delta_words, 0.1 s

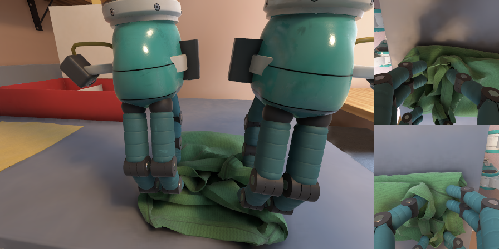R 73 120 145, -6 99 10, -15 9 -98, 27, tips 0 -23 145, 12 21 147, -12 21 146. L -21 120 165, 9 99 7, 13 -8 99, 27, tips 0 23 146, 12 -22 147, -12 -22 147. Base. Head 8 22. Camera 966, 0 37 93, 100 0 0

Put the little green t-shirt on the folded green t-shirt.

R near 4 tipnear 3 tipleft 1 open 1t500499500i500500500m500500500 L near 4 tipnear 3 tipleft 1 open 1t500501500i500500500m500500500
